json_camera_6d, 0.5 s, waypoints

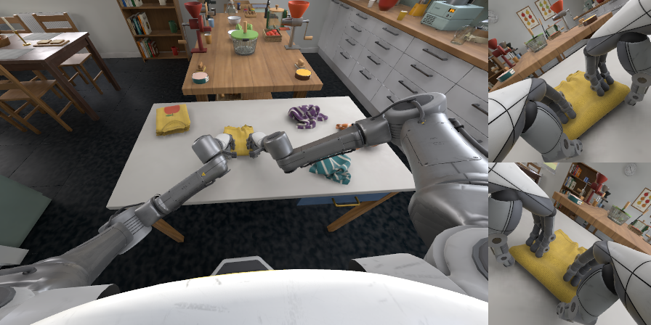R 36 -53 768, -16 48 86, -28 -86 42, 36, tips 14 25 134, 24 76 136, 7 77 136, -12 77 132. L -63 -48 762, 15 46 88, -14 89 -44, 35, tips 14 -25 134, 25 -76 135, 6 -77 135, -11 -77 132. Base. Camera 1412, 0 -60 -80
{"right": {"position": [0.036, -0.053, 0.768], "rotation": [-0.945, 0.175, -0.277, -0.283, -0.861, 0.422], "gripper": 0.036, "thumb": [0.014, 0.025, 0.134], "index": [0.024, 0.076, 0.136], "middle": [0.007, 0.077, 0.136], "ring": [-0.012, 0.077, 0.132]}, "left": {"position": [-0.063, -0.048, 0.762], "rotation": [0.980, 0.057, -0.192, -0.138, 0.887, -0.440], "gripper": 0.035, "thumb": [0.014, -0.025, 0.134], "index": [0.025, -0.076, 0.135], "middle": [0.006, -0.077, 0.135], "ring": [-0.011, -0.077, 0.132]}, "base": [0.000, 0.000, 0.000]}

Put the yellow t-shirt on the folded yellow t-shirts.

{"right": {"position": [0.036, -0.049, 0.773], "rotation": [-0.945, 0.176, -0.277, -0.283, -0.864, 0.417], "gripper": 0.036, "thumb": [0.014, 0.025, 0.134], "index": [0.024, 0.076, 0.136], "middle": [0.006, 0.077, 0.136], "ring": [-0.012, 0.077, 0.132]}, "left": {"position": [-0.062, -0.044, 0.767], "rotation": [0.980, 0.055, -0.191, -0.135, 0.889, -0.437], "gripper": 0.035, "thumb": [0.014, -0.026, 0.134], "index": [0.025, -0.076, 0.135], "middle": [0.006, -0.077, 0.135], "ring": [-0.011, -0.078, 0.132]}, "base": [0.000, 0.000, 0.000]}
